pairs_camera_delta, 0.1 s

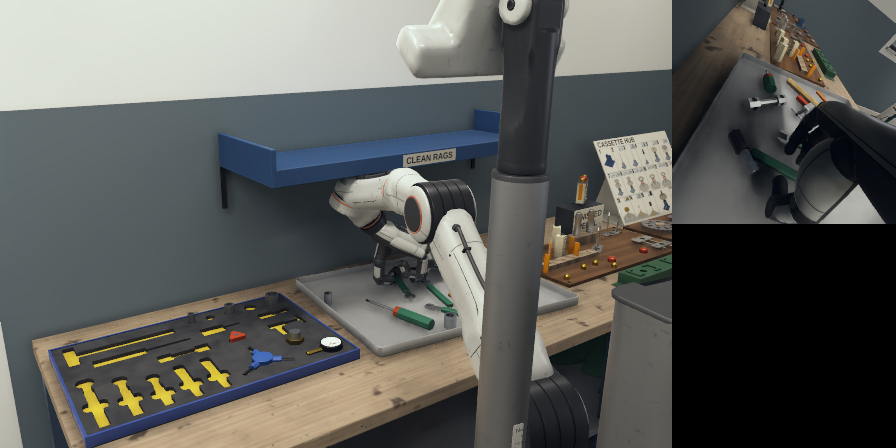R 167 151 1574, 2 91 41, 98 -9 16, 22, tips 24 36 155, 24 96 156, 9 62 105, -14 57 94, -30 56 84. Base. Camera 1436, -1 -96 -29

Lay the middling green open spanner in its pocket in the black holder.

position x=+0 y=+5 z=+1 grip=-4 thumb thumb_x=+0 thumb_y=+3 thumb_z=-1 index index_x=+0 index_y=-2 index_z=-1 middle middle_x=+0 middle_y=+0 middle_z=-1 ring ring_x=+0 ring_y=+1 ring_z=-1 little little_x=+0 little_y=+0 little_z=-1
